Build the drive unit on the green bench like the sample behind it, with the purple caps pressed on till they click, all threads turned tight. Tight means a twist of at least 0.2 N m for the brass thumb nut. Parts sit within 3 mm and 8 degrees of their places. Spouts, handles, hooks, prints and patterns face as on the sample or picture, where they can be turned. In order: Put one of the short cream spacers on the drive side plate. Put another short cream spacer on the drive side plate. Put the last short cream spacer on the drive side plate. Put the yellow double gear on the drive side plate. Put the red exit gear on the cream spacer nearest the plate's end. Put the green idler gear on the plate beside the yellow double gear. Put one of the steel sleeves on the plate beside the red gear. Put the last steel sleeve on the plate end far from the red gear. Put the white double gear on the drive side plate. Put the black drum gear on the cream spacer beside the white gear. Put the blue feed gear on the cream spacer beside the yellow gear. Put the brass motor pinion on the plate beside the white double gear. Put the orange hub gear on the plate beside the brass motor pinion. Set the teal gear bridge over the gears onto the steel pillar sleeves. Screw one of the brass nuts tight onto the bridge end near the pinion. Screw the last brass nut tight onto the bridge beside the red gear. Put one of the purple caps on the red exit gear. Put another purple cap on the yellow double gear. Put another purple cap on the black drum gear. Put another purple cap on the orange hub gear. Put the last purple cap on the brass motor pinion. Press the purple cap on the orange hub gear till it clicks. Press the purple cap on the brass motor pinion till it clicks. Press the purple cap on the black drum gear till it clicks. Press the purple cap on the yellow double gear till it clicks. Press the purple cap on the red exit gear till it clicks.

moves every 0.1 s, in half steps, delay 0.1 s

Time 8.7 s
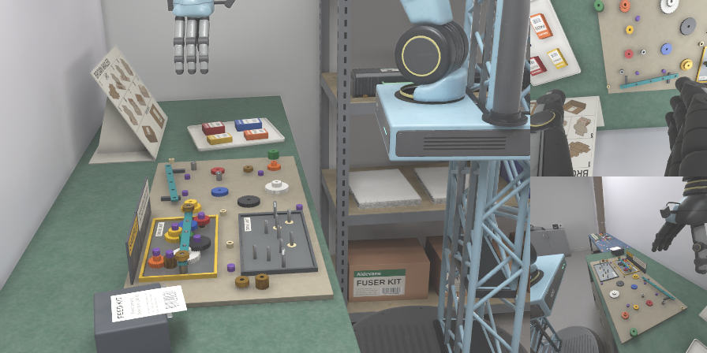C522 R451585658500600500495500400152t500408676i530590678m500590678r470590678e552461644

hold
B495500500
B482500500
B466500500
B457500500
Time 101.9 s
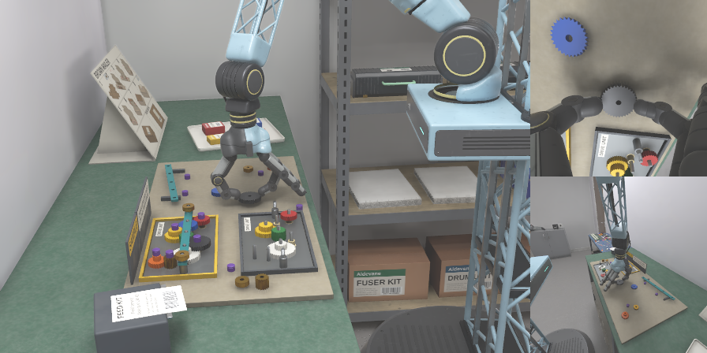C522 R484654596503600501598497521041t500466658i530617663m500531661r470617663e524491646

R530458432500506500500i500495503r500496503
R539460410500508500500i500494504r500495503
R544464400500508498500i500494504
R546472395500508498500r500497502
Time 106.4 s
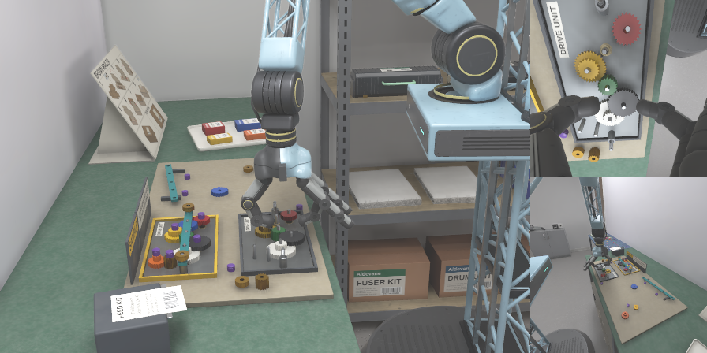C522 R504648547503600500600497500048t500463658i530625657m500534661r470623659e526487610

R440492603500522500500
R434496610500524500500
R431498612500524500500
R431500612500524500500
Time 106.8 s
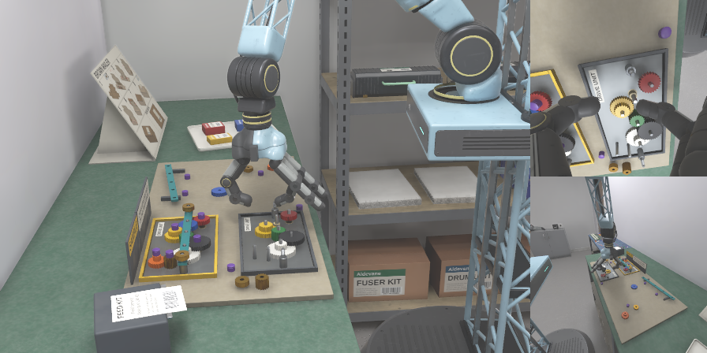C522 R491646569503600499599497484048t500463658i530624657m500534661r470623659e528485625

R434500610502522500500
R434500610502522500500
R431502610502524500500
R436506606500524500500
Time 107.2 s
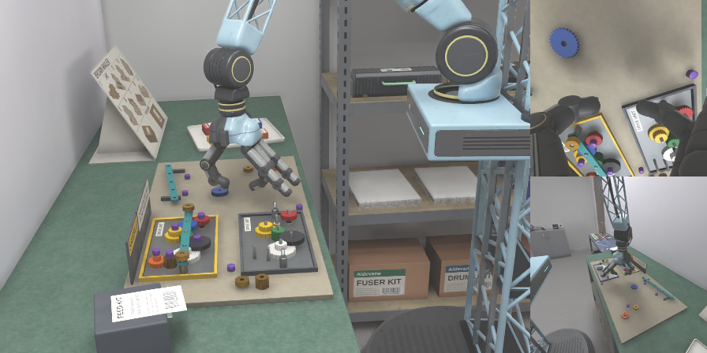C522 R477646593504600499594496467048t500463658i530624657m500534661r470623659e528486640

R444512595500520502500
R458514574502516502500
R471514546502510500500
R485510525
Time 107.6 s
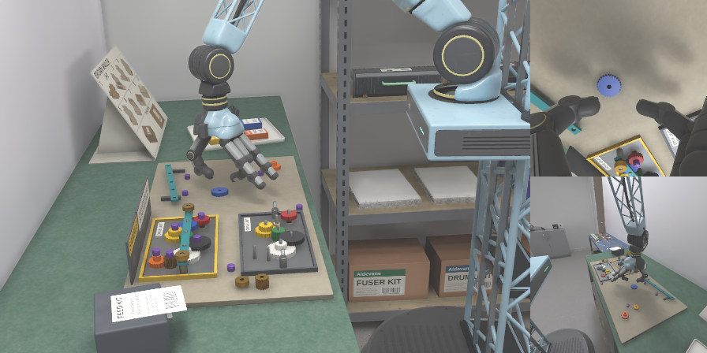C522 R466649611503600498589496455048t500463658i530624657m500534661r470623659e526491651

R493504510500502502500
hold
hold
hold
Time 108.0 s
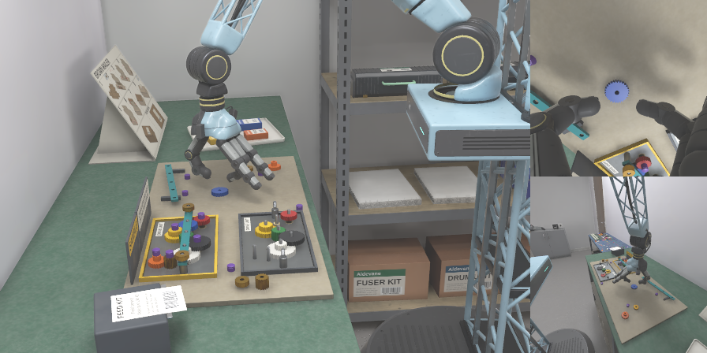C522 R464649613503600498588496453048t500463658i530624657m500534661r470623659e526492652

R500508500t500500501r500502498
R500516500t500502500i500499501m500497499r500500499
R500524500t500501500i500500499m500499500r500502498
R500528500m500499499
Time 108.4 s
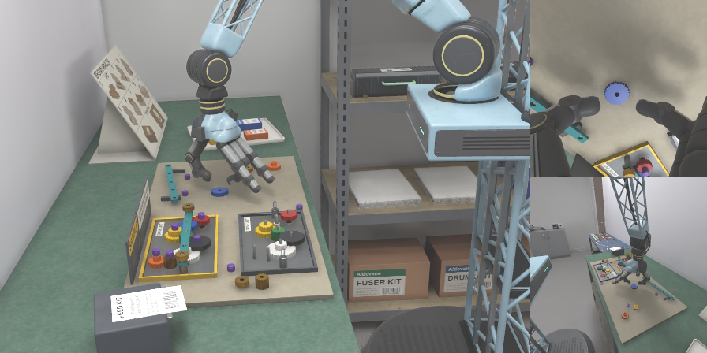C522 R464652613503600498588496453046t500464659i530624658m500533660r470621661e525493652

R500524500t500502499i500498501m500497499r500502498
R500520500i500503497m500499500r500504496
R502512500t500501500i500504496m500497499r500503497
R500508500t500501500i500502498r500501499
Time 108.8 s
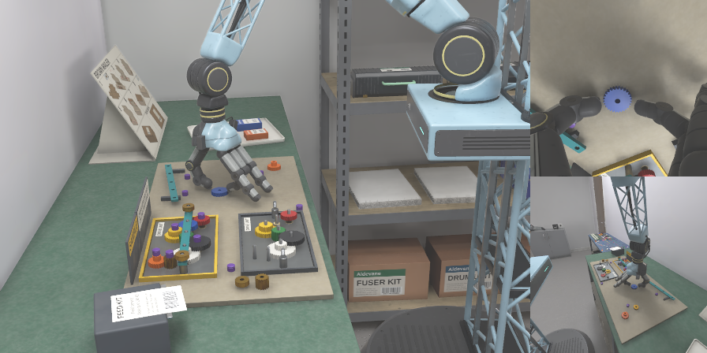C522 R464657613503600498588496453043t500465658i530619662m500532660r470620661e522496652

Ri500508493m500501500r500503497
Rm500502501
Ri500508493r500506494
Ri500502498
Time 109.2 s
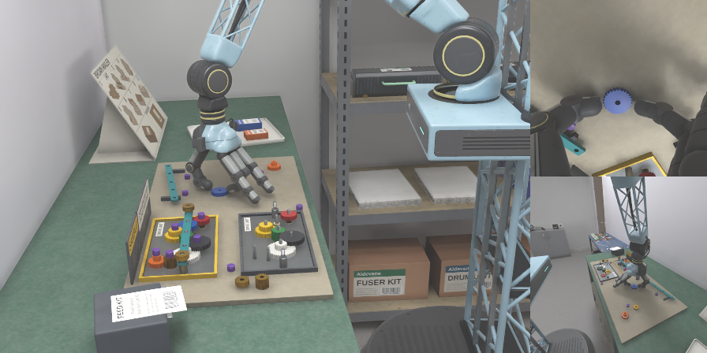C522 R464657613503600498588497453043t500466658i530624657m500532660r470618663e521496651

Rt500503500m500499500
Rt500506500m500495500
Rt500506500
Rt500505500m500495500
Rm500495500
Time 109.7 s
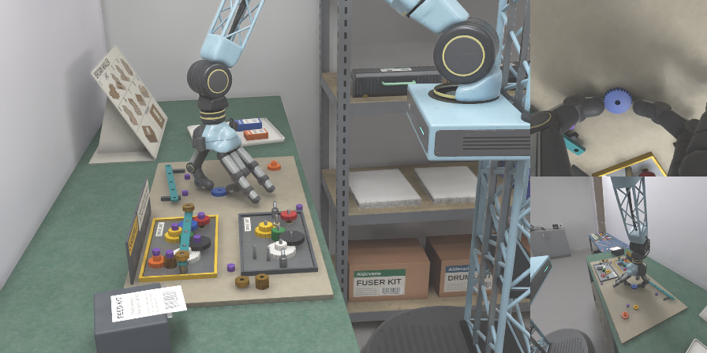C522 R464657613503600498588497453035t500470658i530625657m500528660r470619662e521496651

Rt500503500m500495500
Rm500495500
Rt500500499i500498501m500498499r500505496
Ri500494505m500497498r500502498
R500496500t500502499i500493506m500495498r500499500
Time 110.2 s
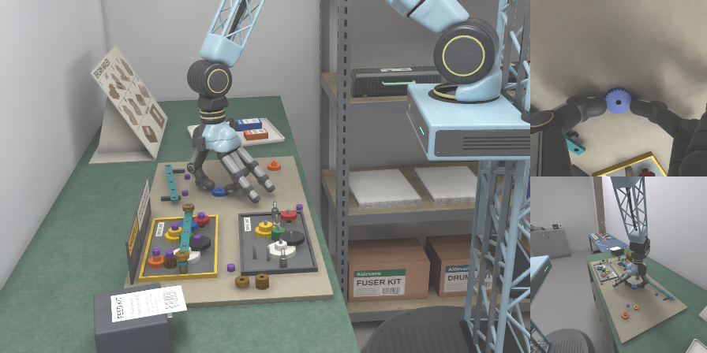C522 R464657613503600498588497453030t500472659i530624657m500525661r470619662e521496651

R502486498i500493505r500497502
R509474490t500503499i500492506m500496499
R515466479i500492505r500502498
R529460456502502500500i500495504r500503497
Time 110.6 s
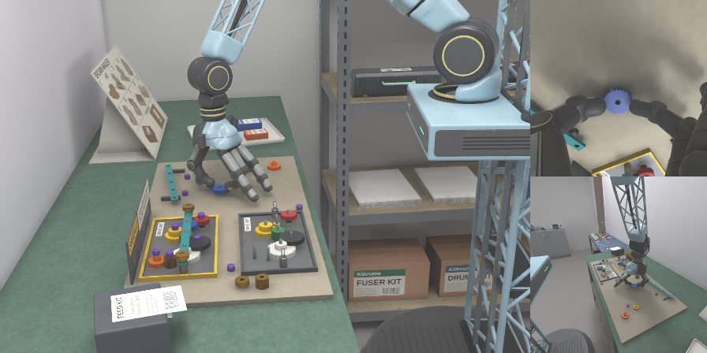C522 R465655612503600498588497453030t500471658i530615664m500525660r470613667e523494651

R544458436
R559460419500504498500
R565464412500506498500i500498501
R566472406
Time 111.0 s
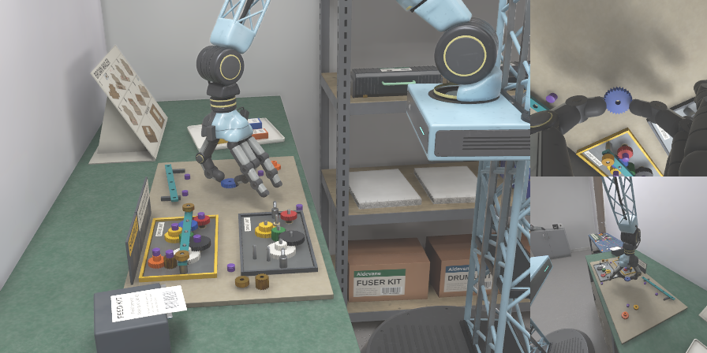C522 R474646600503600499587497452030t500471658i530611668m500525660r470610669e529486643

R566482402500504500500
R568492404498506498500
R567500408498504498500
R559506415500504500500
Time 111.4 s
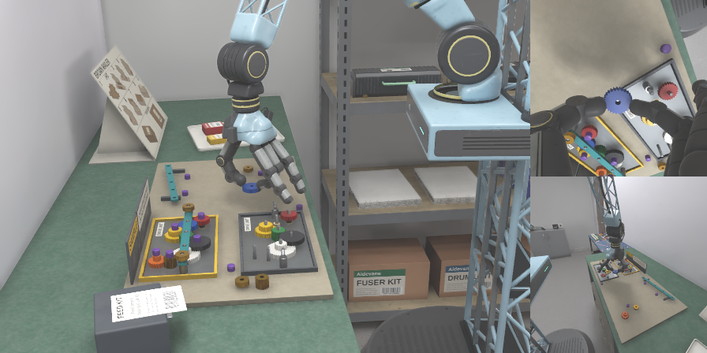C522 R488642579503600499585497448030t500471658i530609669m500525660r470610669e534480630

R550512427
R537514448498502498500
R524514469
R511508487
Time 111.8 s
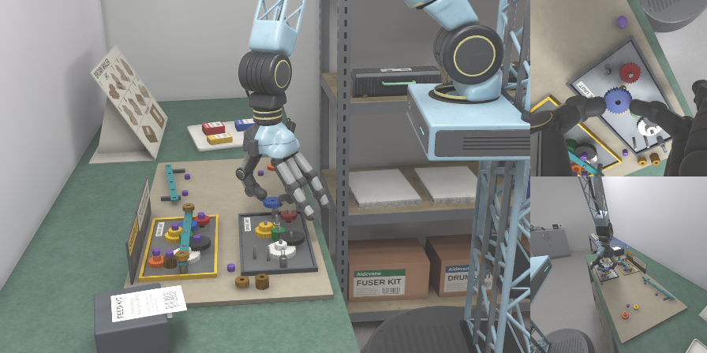C522 R499644564503600499584497446030t500471658i530609669m500525660r470610669e534480618

R502502496500500500500
hold
hold
R500506500
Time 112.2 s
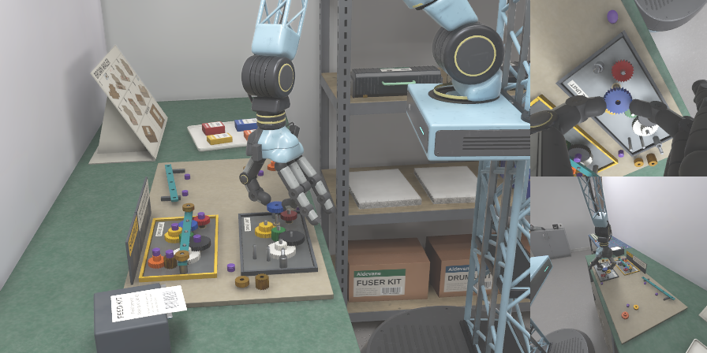C522 R500645562503600498584497446030t500471658i530609669m500525660r470610669e534480616

R498514500
R498516500
R500514500
R502510500
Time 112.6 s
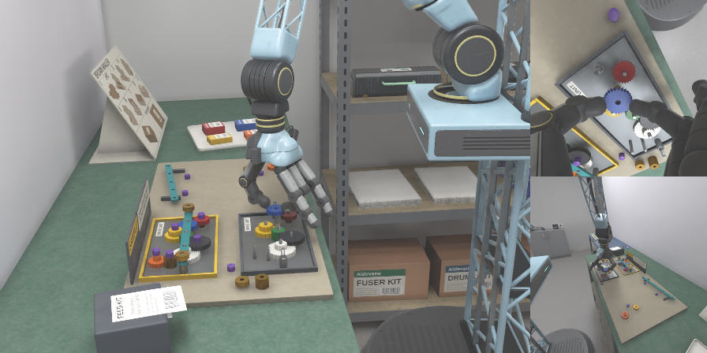C522 R499648562503600498584497446030t500471658i530609669m500525660r470610669e532481615

R500510500
R500508502
R500508502
R500514500
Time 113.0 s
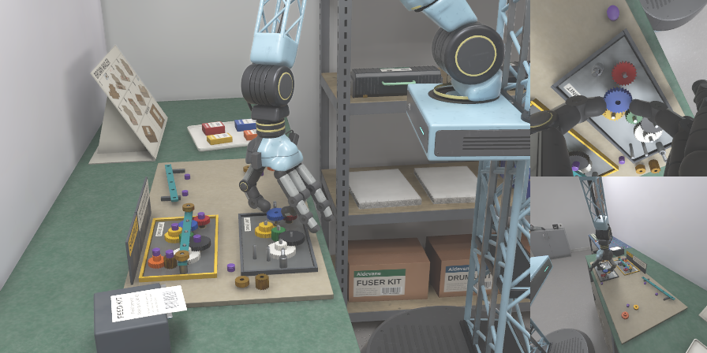C522 R500650562503600498584497446030t500471658i530609669m500525660r470610669e531483614

R500518500
R500516500
R502510500
hold
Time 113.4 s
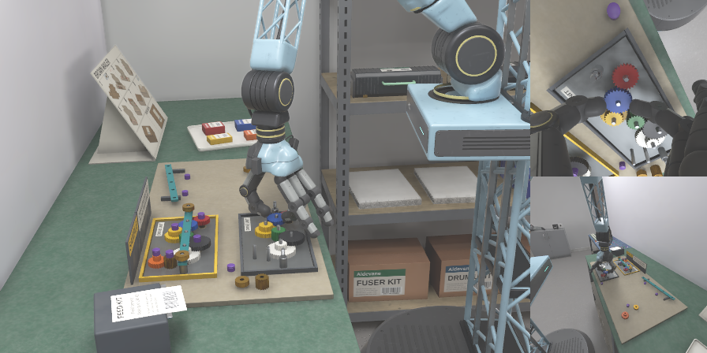C522 R499653562503600498584497446030t500471658i530609669m500525660r470610669e529484613

hold
hold
Rt500501499m500498499r500503498
R500500500t500500499m500499500r500501500
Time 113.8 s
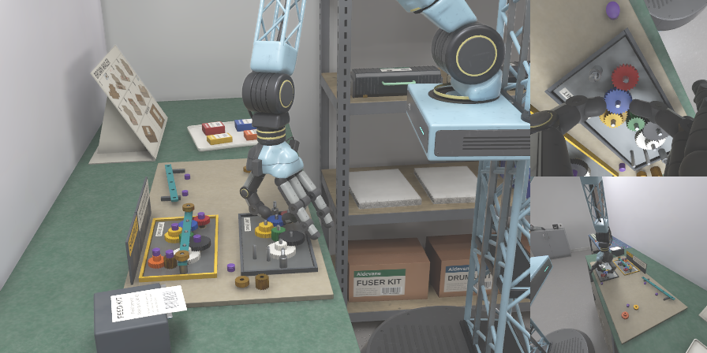C522 R500653562503600498584497446030t500471658i530609669m500525660r470610669e528485613

Rt500499500m500501500
Rt500499500
Rt500498500m500502500r500498501
Rt500497500i500508495m500504500r500507495
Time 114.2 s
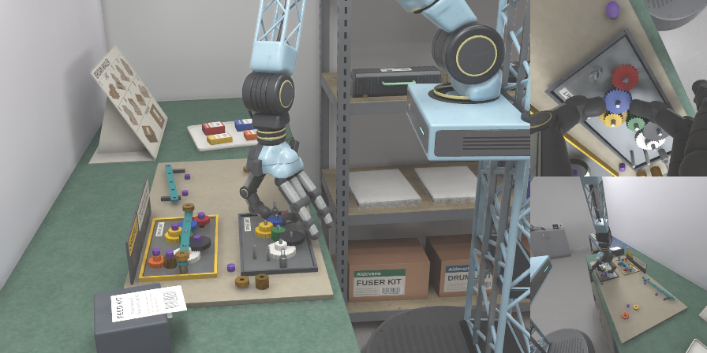C522 R500654562503600498584497446031t500471658i530609669m500525660r470610668e528485613

Rt500498500i500511492r500511492
Ri500512491r500512491
Ri500508493r500507494
Ri500505496r500505496
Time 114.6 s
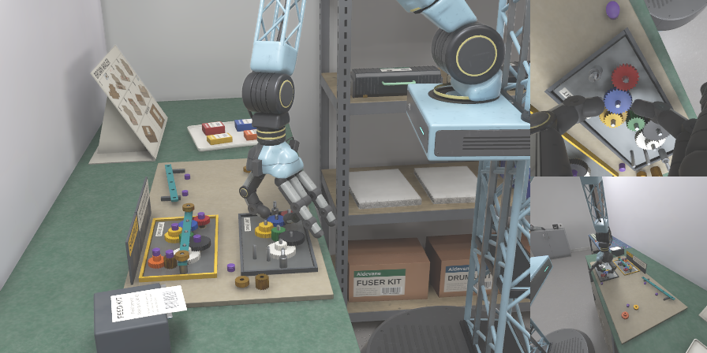C522 R500654562503600498584497446037t500469658i530619662m500529661r470619662e528485613

R500496500i500503497r500503497
R500492500r500502498
R498484494500502500500i500501499r500502498
R499476484500506500500r500504496
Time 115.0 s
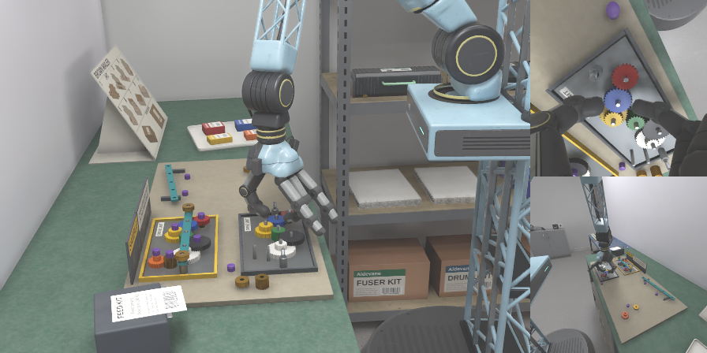C522 R500653562503600498584497446037t500468658i530624657m500529661r470622660e529484613

R496472462500514500500
R494474438500524500500
R489482415500532500500
R490490399502538500500r500504496
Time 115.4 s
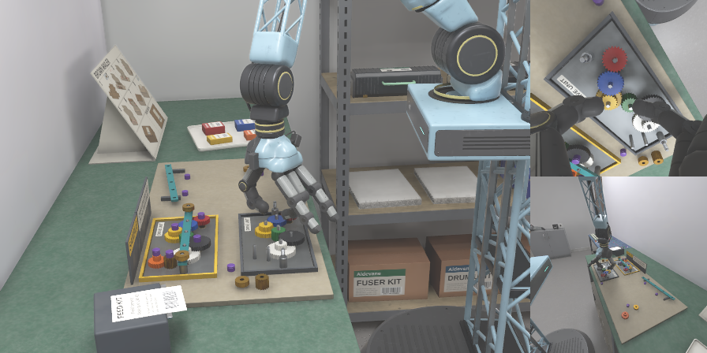C522 R499647555503600498578497437038t500468658i530624657m500529661r470622659e531482610

R488496391502542502500
R488500389502542502500
R490500389500542502500
R488500391500542500500
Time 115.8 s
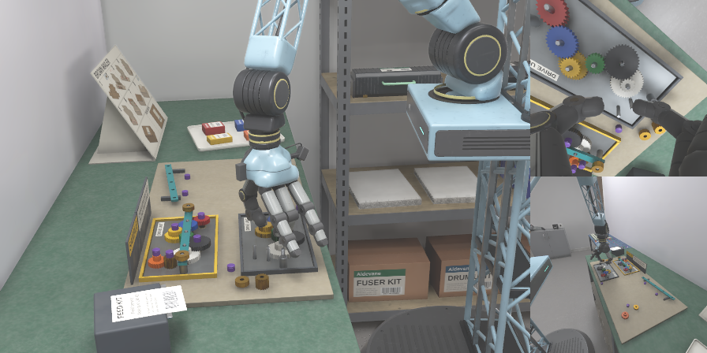C522 R496646532502600499556498417038t500468658i530624657m500529661r470622659e532486593

R488504397500538502500
R489512407500534502500
R494516428500528502500
R495514454500518500500
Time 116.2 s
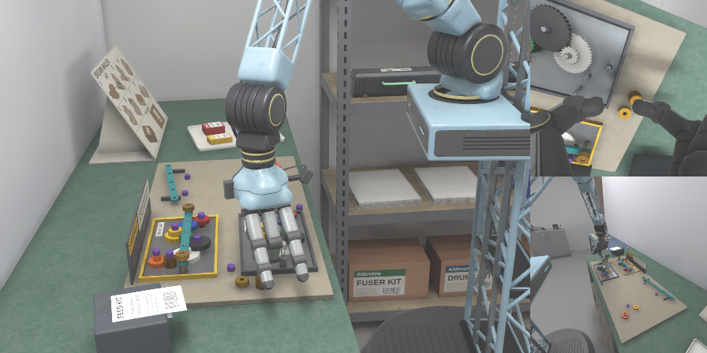C522 R494647510501600499530499405038t500468658i530624657m500529661r470622659e532492577

R497510476498510500500
hold
R500500500
hold
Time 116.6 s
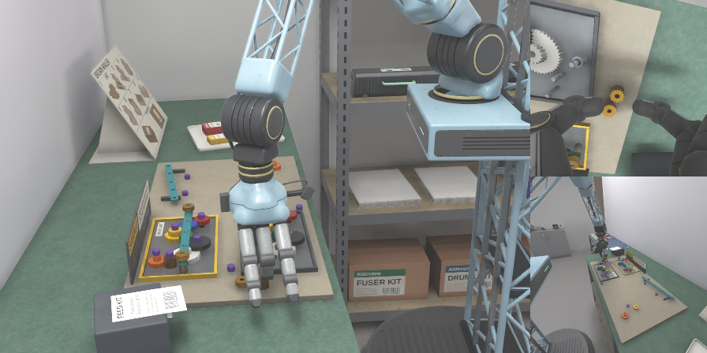C522 R493649503501600499521498402038t500468658i530624657m500529661r470622659e532495572

R500500500
R500502500t500504500m500496500r500503497
R500508502t500505500m500495500
R500514502t500501500m500498499
R500518500t500502499i500496503m500497498r500501499
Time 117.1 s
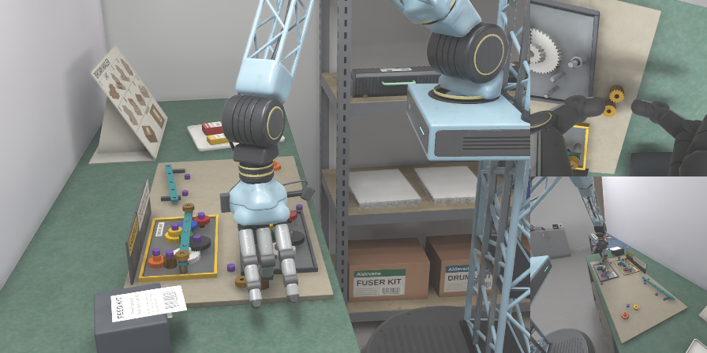C522 R493650503501600498521498402032t500471658i530624657m500526661r470621660e532496572

R500516500t500501500i500501500m500498500r500503497
R500514500t500499500i500501500m500498500
R502510502t500501499i500497503m500497499r500501499
R502506500t500502500i500499500m500500501r500505496
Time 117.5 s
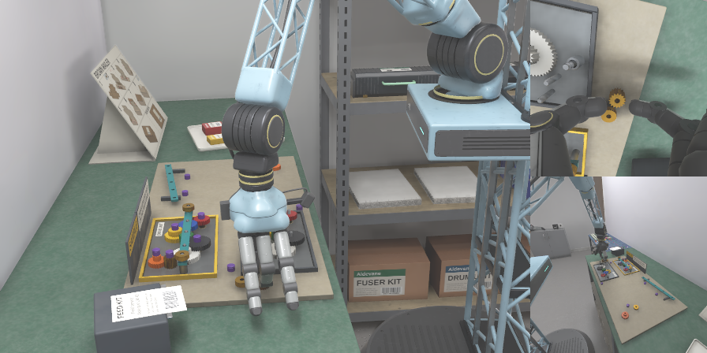C522 R493654503501600498521498402029t500472658i530625657m500524660r470620661e530498570

Rt500502499i500499501m500498499r500504497
R500500500t500502501i500505496m500501501r500505496
Rt500501500r500503497
hold
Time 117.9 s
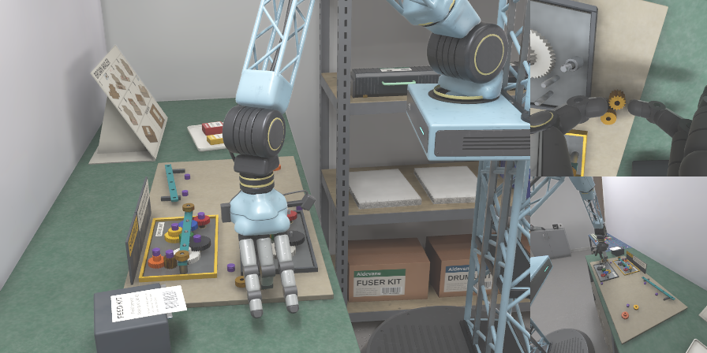C522 R493655503501600498521498402026t500473657i530621660m500522659r470623659e530498570

Rr500502498
Rt500503500m500496500
Rt500505500m500495500r500503497
Rm500495500
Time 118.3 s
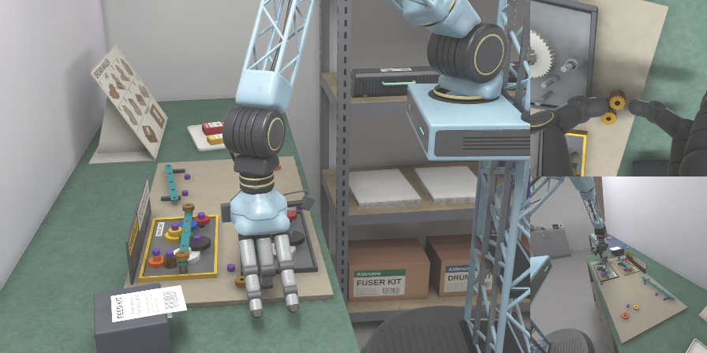C522 R493655503501600498521498402025t500474658i530623659m500523660r470622659e530498570

Rt500504500m500495500
Rt500503500m500495500
Rt500503500m500495500
Rt500499500m500499500
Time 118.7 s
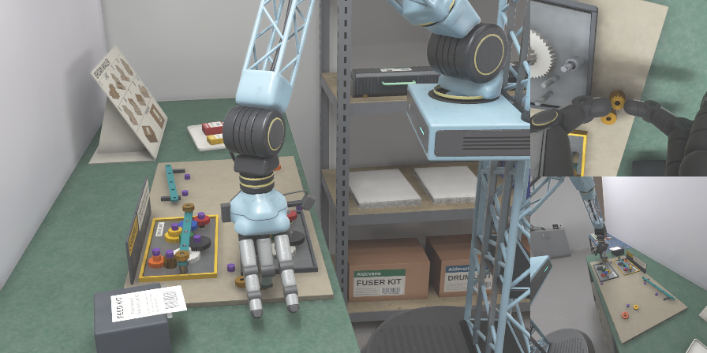C522 R493655503501600498521498402014t500479658i530623659m500516660r470621660e530498570

Rt500501499i500500499m500497498r500502498
R500498500i500497502r500499501
R500492500t500503498i500496503m500496498r500498502
R500480506t500503499i500498502r500498502
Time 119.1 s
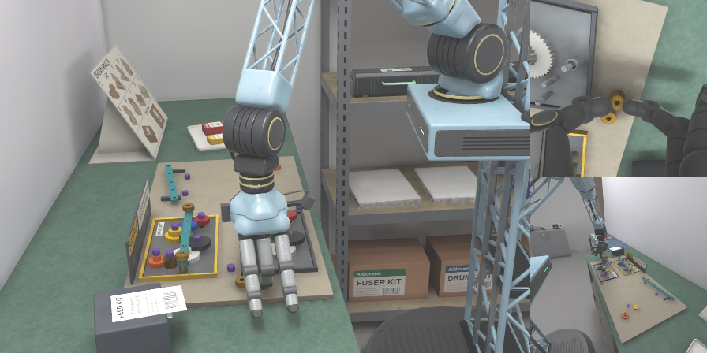C522 R493654503501600498521498402013t500479658i530617663m500515660r470619662e530498570

R501470518r500498502
R504464538i500502498r500498502e521464525
R507462560i500501499r500498501e524456539
R510462575e523454551
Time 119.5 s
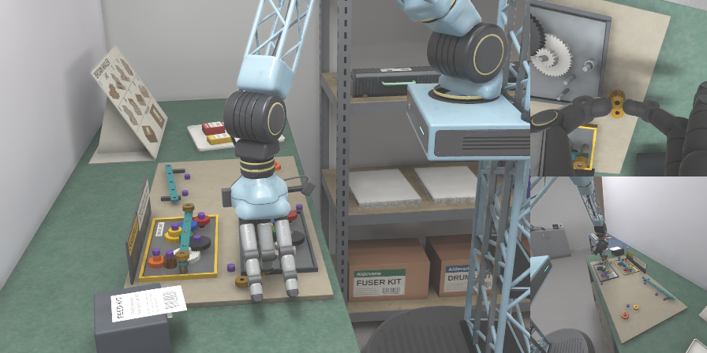C522 R494648509500600498521498402013t500479658i530614666m500515660r470617664e533493574

R509468581e519458555
R508478569e513468545
R505490546e508482529
R502498526e503492514
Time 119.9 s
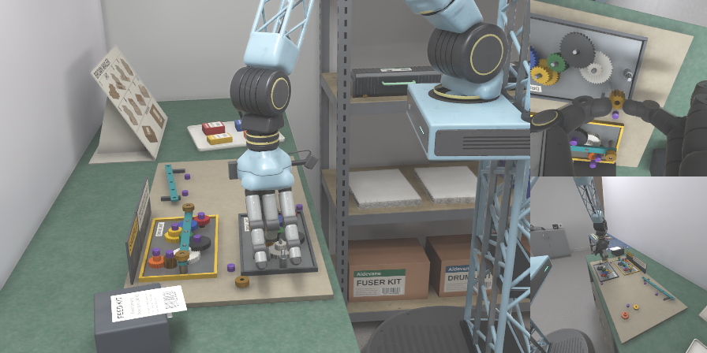C522 R496642524500600498521498402013t500479658i530613667m500515660r470610669e537484584

Re500498504
hold
hold
R500506500
